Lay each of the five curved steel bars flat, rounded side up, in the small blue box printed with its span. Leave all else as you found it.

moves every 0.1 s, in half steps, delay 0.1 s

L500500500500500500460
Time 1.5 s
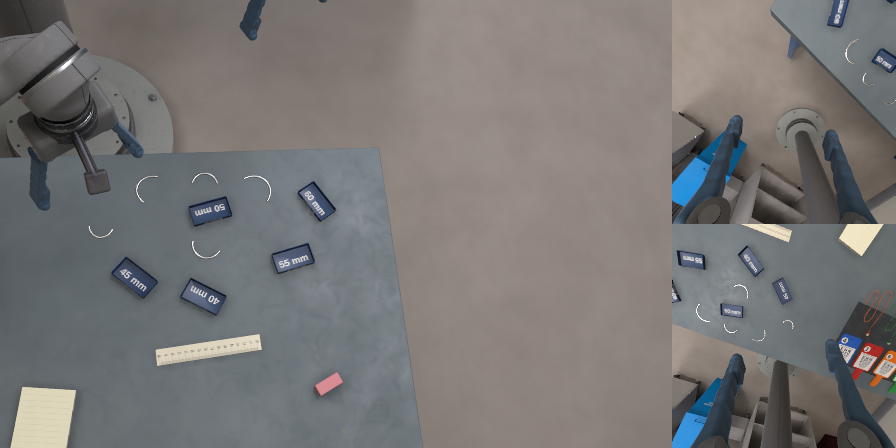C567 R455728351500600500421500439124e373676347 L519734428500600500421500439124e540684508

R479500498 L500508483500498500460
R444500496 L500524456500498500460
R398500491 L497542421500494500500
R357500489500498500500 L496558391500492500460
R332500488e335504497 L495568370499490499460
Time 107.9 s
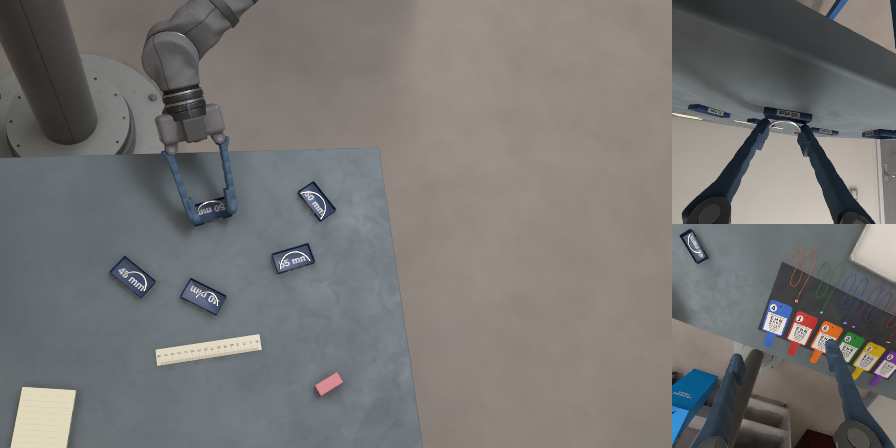C567 R392728346500600500422500437124e310676355 L497771355530553421594500535045e524704468

L500500500500500500513
hold
hold
hold
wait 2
L500498500504500502500
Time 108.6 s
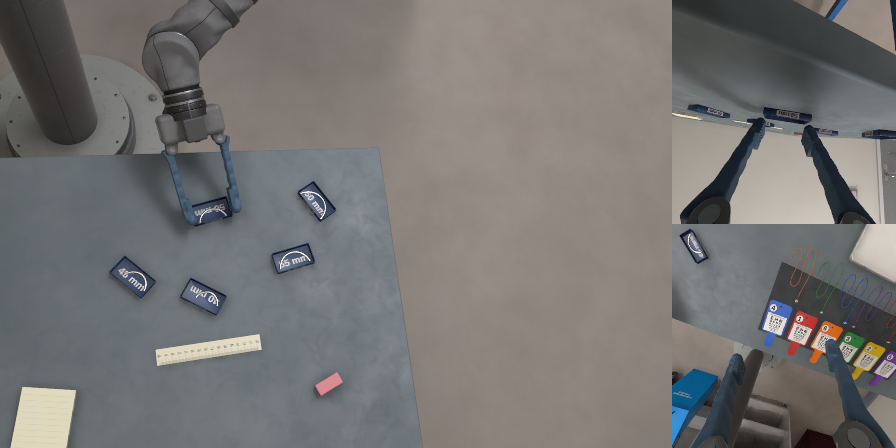C567 R392728346500600500422500437124e310676355 L497771355530553421594500535058e524704468

L500488500521500508500
L500476503542500515500
L498468504560500523500
L497466508571500526500
L494464508573500528500e476398434
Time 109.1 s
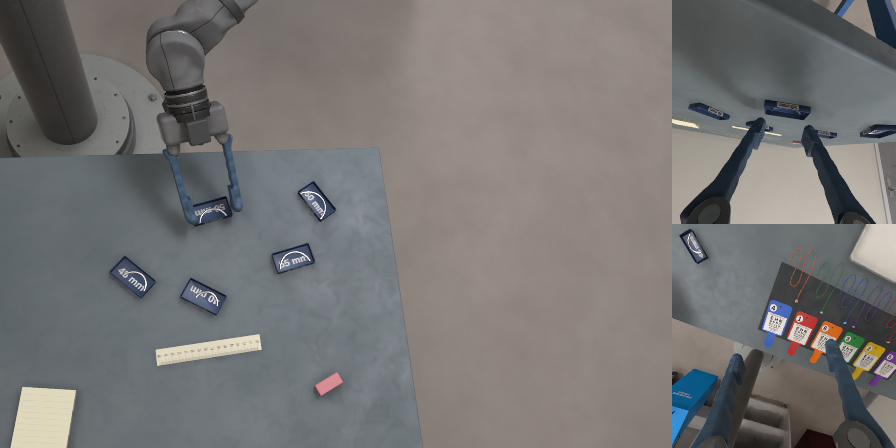C567 R392728346500600500422500437124e310676355 L497768355525572435594500535058e525689461

L493470507556500521500e477442453
L491482505
hold
hold
hold
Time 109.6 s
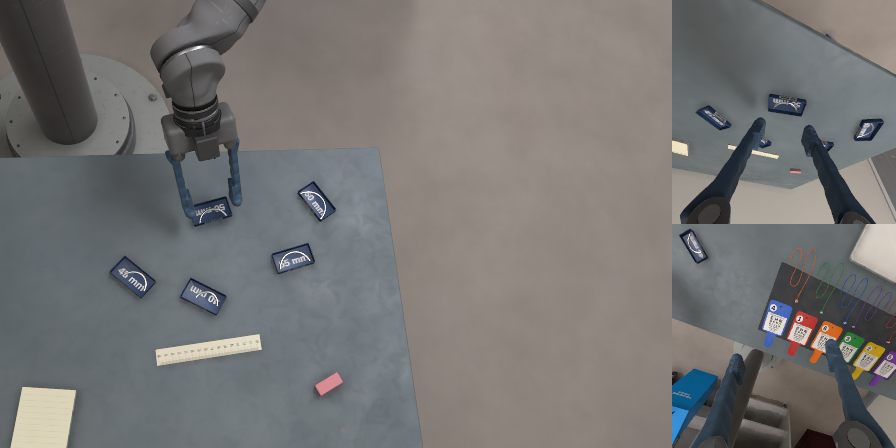C567 R392728346500600500422500437124e310676355 L496764357516590458594500535058e522682455

hold
L495482515510500505532
L491462531520500509500
L484436550531500512500
L480422566539500515500
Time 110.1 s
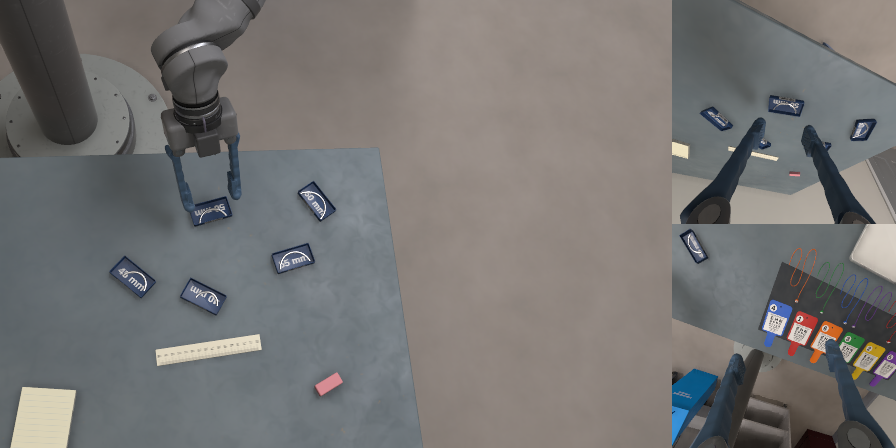C567 R392728346500600500422500437124e310676355 L495759361512593466594500535069e522677456

L475410576545500515500
L475408579546500517500
L475414570543502517500
L480430557538502514500
L486454538525500509500
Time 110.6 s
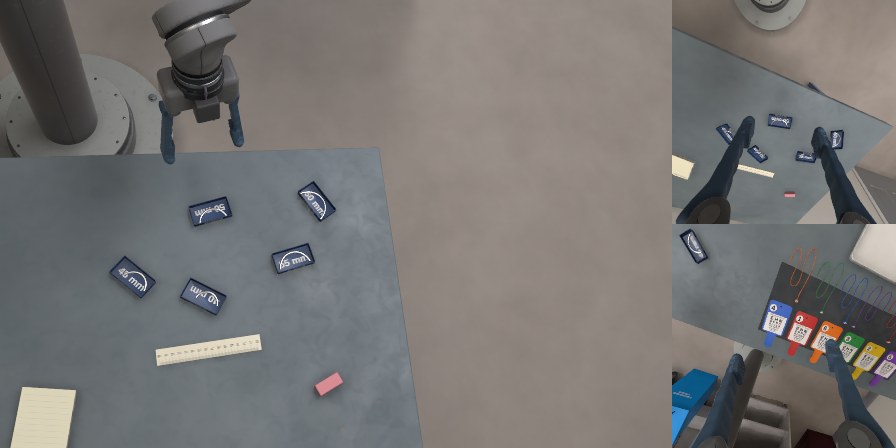C567 R392728346500600500422500437124e310676355 L491742375502600494594500535090e521663455

L494476520515500505500
hold
hold
hold
hold
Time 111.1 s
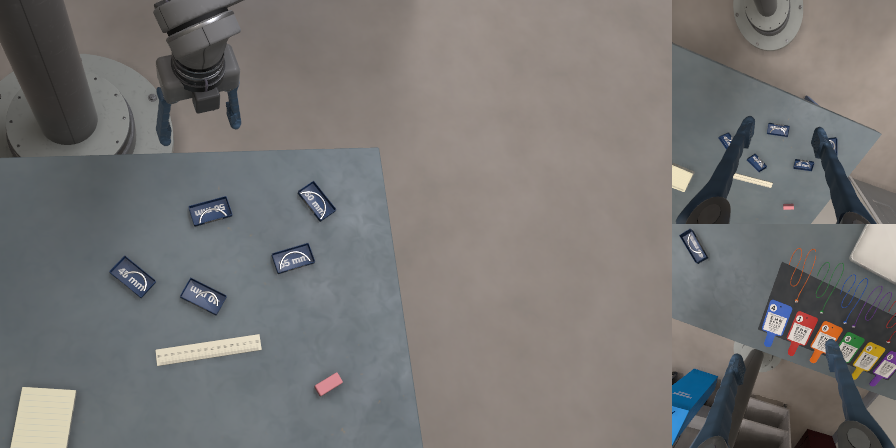C567 R392728346500600500422500437124e310676355 L490739377500600500594500535090e520661454

hold
hold
hold
hold
hold
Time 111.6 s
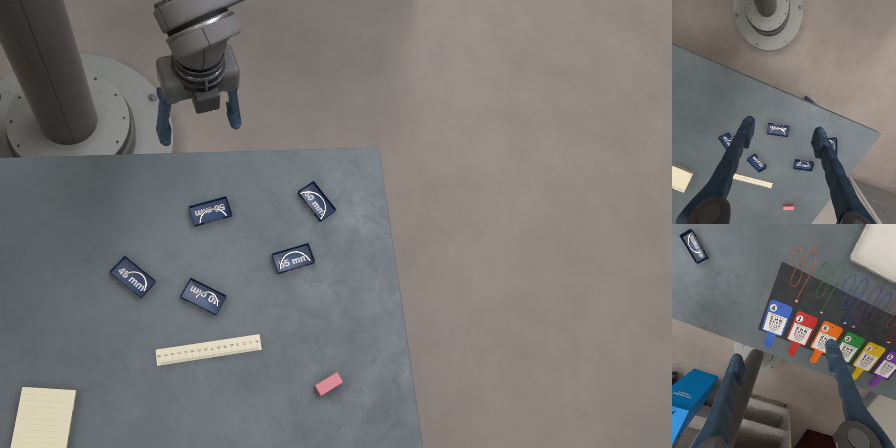C567 R392728346500600500422500437124e310676355 L490739377500600500594500535090e520661454

hold
hold
hold
hold
hold
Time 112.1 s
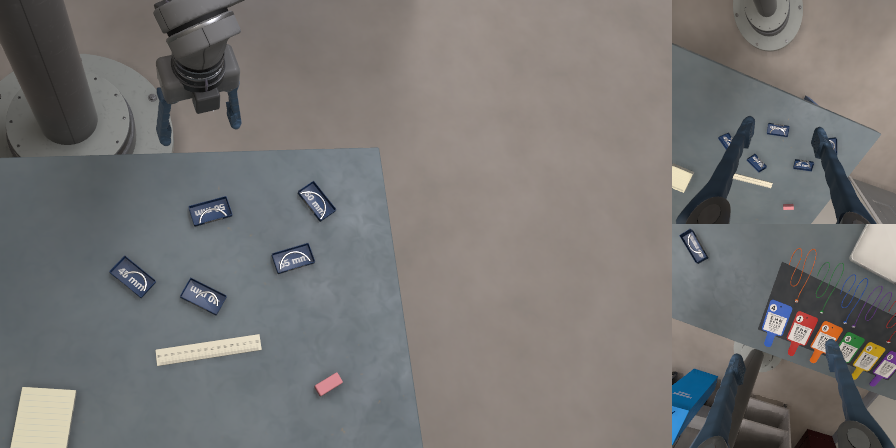C567 R392728346500600500422500437124e310676355 L490739377500600500594500535090e520661454

done
